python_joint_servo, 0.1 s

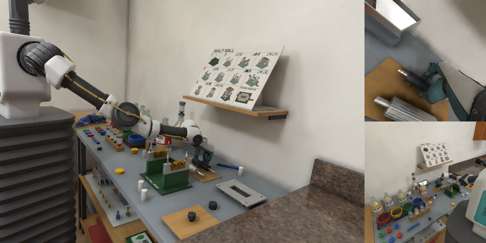R joints 42 35 32 -143 45 160, 603 -489 23, 0 0 -100, 97 -26 0, 25, tips 15 26 124, 24 66 125, 7 66 125, -10 40 60, -21 39 54. Torso joints 417. Base. Camera -306 -1077 471, 76 61 -22, 64 -76 8
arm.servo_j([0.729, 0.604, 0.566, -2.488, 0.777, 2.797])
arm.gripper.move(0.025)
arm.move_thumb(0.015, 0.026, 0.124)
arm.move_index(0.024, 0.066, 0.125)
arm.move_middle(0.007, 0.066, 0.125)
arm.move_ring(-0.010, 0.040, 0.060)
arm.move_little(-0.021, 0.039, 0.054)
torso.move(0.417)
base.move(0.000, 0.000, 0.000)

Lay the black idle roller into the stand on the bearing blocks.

arm.servo_j([0.727, 0.605, 0.572, -2.488, 0.781, 2.798])
arm.gripper.move(0.010)
arm.move_thumb(0.018, 0.057, 0.113)
arm.move_index(0.022, 0.048, 0.119)
arm.move_middle(0.006, 0.051, 0.119)
arm.move_ring(-0.010, 0.041, 0.057)
arm.move_little(-0.021, 0.040, 0.052)
